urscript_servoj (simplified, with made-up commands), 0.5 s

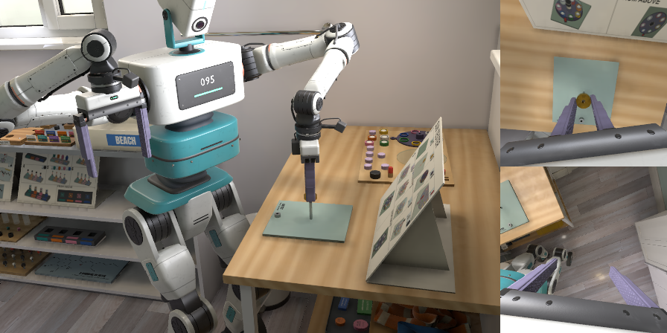R joints 170 83 -131 128 -58 115 -132, 262 -359 304, 0 0 -100, 0 -100 0, 128. L joints 107 28 -116 108 -80 69 -62, 416 105 89, 0 0 -100, 69 -73 0, 34. Torso joints 333. Base. Camera 1287 -889 748, -68 61 -40, 69 72 -7
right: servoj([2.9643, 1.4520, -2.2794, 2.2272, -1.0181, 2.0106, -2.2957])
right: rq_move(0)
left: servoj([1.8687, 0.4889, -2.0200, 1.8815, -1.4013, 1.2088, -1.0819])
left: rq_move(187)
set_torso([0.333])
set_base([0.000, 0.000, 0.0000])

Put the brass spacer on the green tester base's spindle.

left: servoj([1.7970, 0.4710, -2.0581, 1.8629, -1.4770, 1.1516, -1.0611])
left: rq_move(204)
set_base([0.000, 0.000, 0.0001])
